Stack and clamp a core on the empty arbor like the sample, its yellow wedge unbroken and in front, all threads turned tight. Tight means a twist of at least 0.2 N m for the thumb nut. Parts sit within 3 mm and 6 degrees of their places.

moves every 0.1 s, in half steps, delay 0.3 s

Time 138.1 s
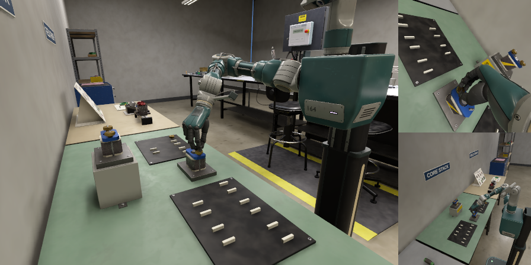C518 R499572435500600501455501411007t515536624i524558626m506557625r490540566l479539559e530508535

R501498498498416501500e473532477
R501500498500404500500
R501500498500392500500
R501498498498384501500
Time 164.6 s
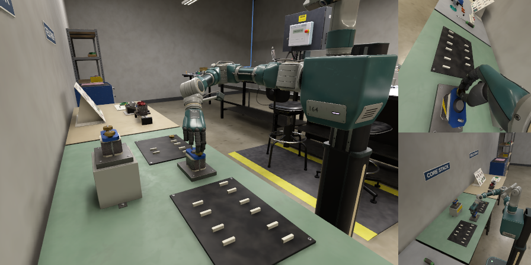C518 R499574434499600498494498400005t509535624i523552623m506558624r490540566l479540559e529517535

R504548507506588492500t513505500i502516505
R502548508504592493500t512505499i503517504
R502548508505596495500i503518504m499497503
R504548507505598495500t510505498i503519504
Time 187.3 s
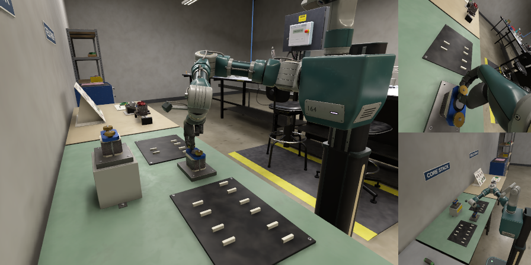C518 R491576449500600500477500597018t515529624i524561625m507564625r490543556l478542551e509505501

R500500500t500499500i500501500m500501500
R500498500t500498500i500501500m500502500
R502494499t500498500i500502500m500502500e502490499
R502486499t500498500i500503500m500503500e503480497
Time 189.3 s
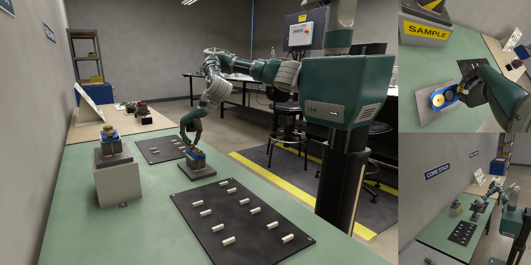C518 R492572449502600501401501517011t515533624i524559625m506559625r490540566l479539560e522504525

R500498500496408501500t500502500i500499500m500499500r500500499l500499500
R500498500496414499500t501508498i499497499m500497499r500500499l500500499
R500498500498416499500t499495502i500504501m500504502r500500501l500500501
R498500501498416499500
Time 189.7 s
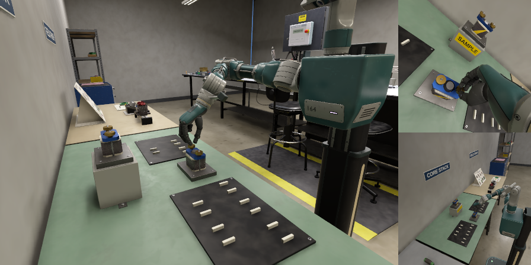C518 R492572450500600502415501447000t516541622i523554624m506554624r490540565l479539559e537514541

R500500500498416499500
R500498500498416499500m500501500
R500498500498414499500
R500498500498410501500e458500468
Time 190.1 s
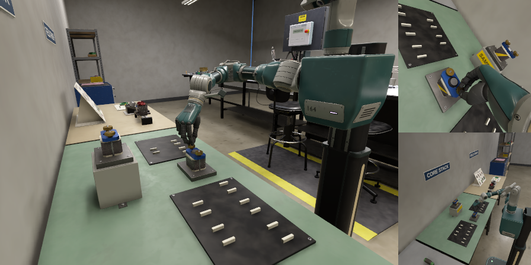C518 R492572450500600501460501409005t515537624i523557625m506557626r490540566l479539560e539516543

R499500498498398501500
R501500498499386498500
R501498496499378498500
R503498497499376498500e427484410
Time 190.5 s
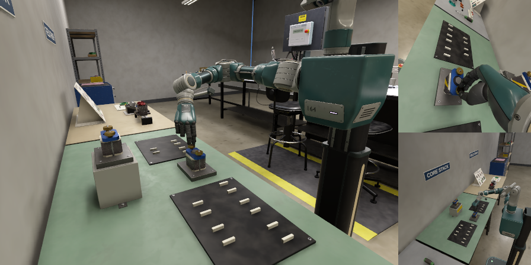C518 R492572450500600501523501403006t515537624i523557625m506557625r490540566l478539560e531515537

R501498498500378500500
R501496498500378500500e442480406
R504500499502378499500
R502500499502390499500e464484423
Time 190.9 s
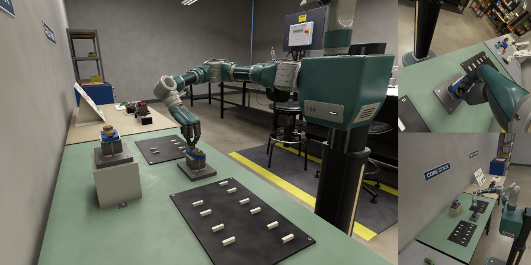C518 R491572449500600500589500454006t515537624i523557625m506558625r490540566l478539560e517512520

R502506499502422499500
R501508502502456501500
R502512501
R501512502502514501500
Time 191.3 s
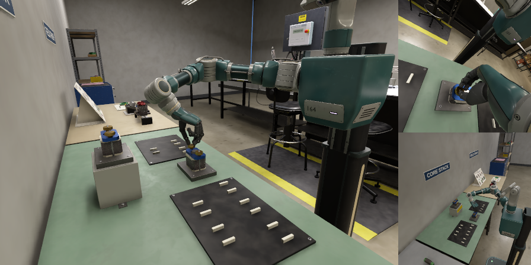C518 R492572449501600499597499525006t515537624i523557625m506558625r490540566l478539560e510509505

R499512502502562501500i501501501
R499514504501602504500
R499514504501622504500t501500500i501502501
R501514504502626501500i501503501e553512591
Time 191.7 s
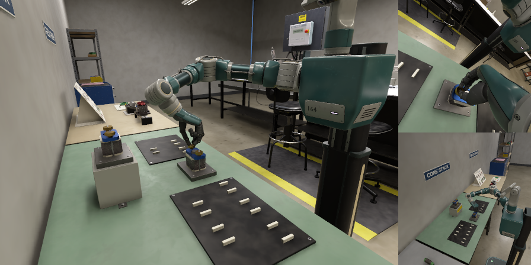C518 R492573449501600500599499516005t514536624i523556625m506557625r490540566l478539560e510511506

R501514504502626501500m500500501e561512593
R501514504502626501500e572510594
R502514506502626501500i501505502
R504514505502622501500
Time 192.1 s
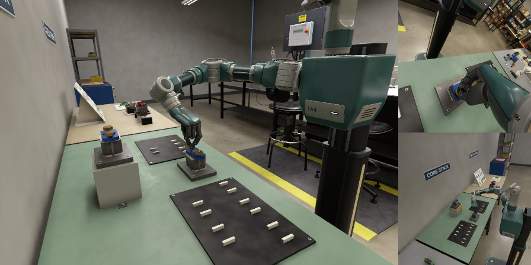C518 R492573449501600500577499437005t515536625i524555625m506558625r490540566l478539560e520513523

R505514505502610501500i501505502
R505514503502598499500i501506502
R505514503502590499500
R507514502502586499500
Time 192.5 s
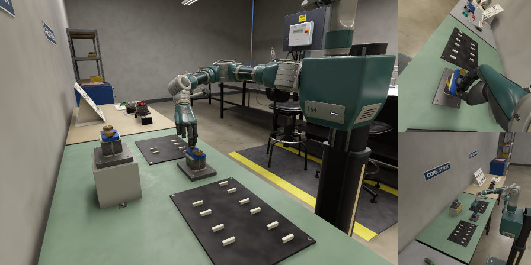C518 R492573449500600500505500400006t515536625i524556625m506558625r490540566l478539560e534516539

R506514500502584499500i501506501m500499501
R506516500502584499500i501506501
R508516500502586499500
R508514500502586499500e473490478
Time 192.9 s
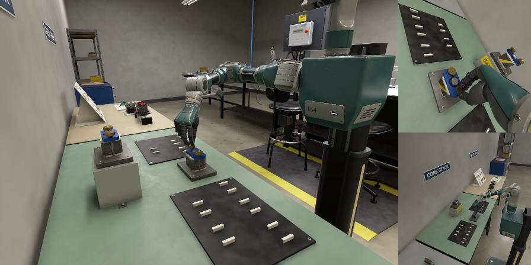C518 R492573450500600500447500415006t515536624i524556625m506558625r490540566l478539560e540518544

R508514498501590498500i501506502e454476461
R507514496501598498500e435470446
R507514496501604498500e423470424
R505516496501612498500
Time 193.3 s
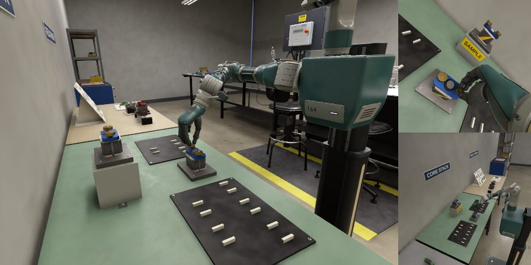C518 R492573450499600500408499460006t515536624i523557625m506558625r490540566l478539560e535515540

R505516495501620498500
R505514495502626499500
R503516495502626499500i502506502e439486395
R503516495502624499500e457458398
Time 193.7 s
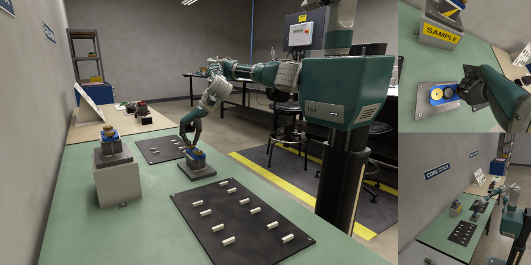C518 R492573449500600499407500536006t515536624i523557625m506557625r490540566l478539560e519510522

R503514495502614499500m500499500e473452418
R501514498500572500500m500499500e488472451
hold
R502514499498506501500
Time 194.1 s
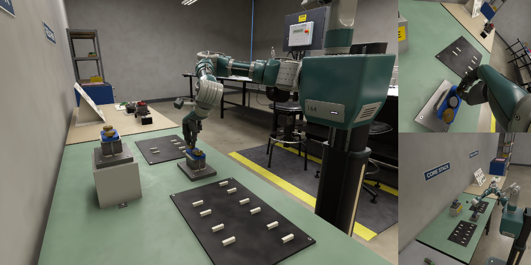C518 R492573449500600501465499594007t515536624i524558626m506558626r490540566l478539560e510502501

hold
hold
R501506498498496499500
R501500498498482499500i501506501m500498499
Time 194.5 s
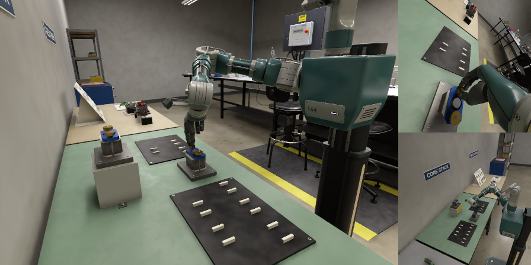C518 R492573449500600501477499597007t515536624i524557626m506558626r490540566l478539560e510501499

R502498499498444501500
R502496501498406501500
R507494504498386501500i500498499m500501500e537494581
R507494502498382499500i499495499
